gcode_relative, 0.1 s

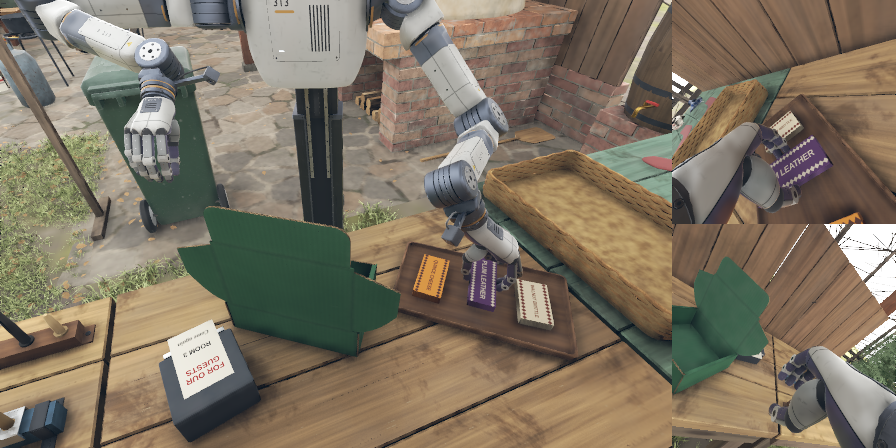R 466 -239 241, 34 4 -94, 93 11 34, 35, tips 15 22 124, 21 72 126, 4 72 125, -13 72 122, -27 74 109. L 565 376 54, 0 0 -100, -31 -95 0, 45, tips 15 -15 124, 24 -75 125, 6 -75 125, -10 -40 60, -21 -40 54. Base. Camera 1032 104 605, -75 -4 -66, -3 100 -2

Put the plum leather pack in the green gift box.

T1 G91 G1 X0.0 Y0.0 Z0.0 A0.0 B0.0 C0.0 S35.3
T2 G91 G1 X-0.2 Y0.9 Z1.8 A0.0 B0.0 C0.0 S30.3
T2 M100 (ring) 0.1 -0.9 -1.6
T2 M100 (little) -0.3 -0.8 -1.1
